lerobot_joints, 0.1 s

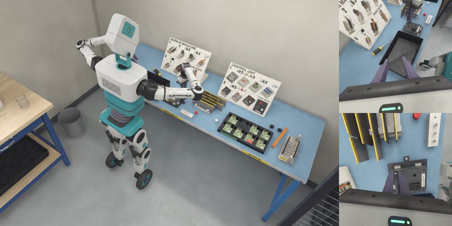R joints 79 50 -84 101 -97 89 155, 468 -249 63, 0 0 -100, -97 25 0, 13. L joints 67 70 -41 139 -82 79 13, 366 159 251, 33 -47 -82, -82 -57 0, 48. Torso joints 404. Base. Camera -896 -994 1505, 57 36 -74, 57 -82 4
{"right_j1.pos": 78.9, "right_j2.pos": 50.3, "right_j3.pos": -83.7, "right_j4.pos": 100.7, "right_j5.pos": -97.4, "right_j6.pos": 89.0, "right_j7.pos": 154.7, "right_grip.pos": 10, "left_j1.pos": 67.5, "left_j2.pos": 70.1, "left_j3.pos": -41.2, "left_j4.pos": 138.8, "left_j5.pos": -81.6, "left_j6.pos": 79.3, "left_j7.pos": 13.0, "left_grip.pos": 37, "t1.pos": 404.2, "forward.pos": 0.0, "left.pos": 0.0, "turn_left.pos": 0.0}

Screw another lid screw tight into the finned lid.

{"right_j1.pos": 81.0, "right_j2.pos": 51.6, "right_j3.pos": -83.2, "right_j4.pos": 102.2, "right_j5.pos": -95.5, "right_j6.pos": 90.8, "right_j7.pos": 145.3, "right_grip.pos": 10, "left_j1.pos": 67.5, "left_j2.pos": 70.1, "left_j3.pos": -41.2, "left_j4.pos": 138.8, "left_j5.pos": -81.6, "left_j6.pos": 79.3, "left_j7.pos": 13.1, "left_grip.pos": 37, "t1.pos": 404.3, "forward.pos": 0.0, "left.pos": 0.0, "turn_left.pos": 0.0}
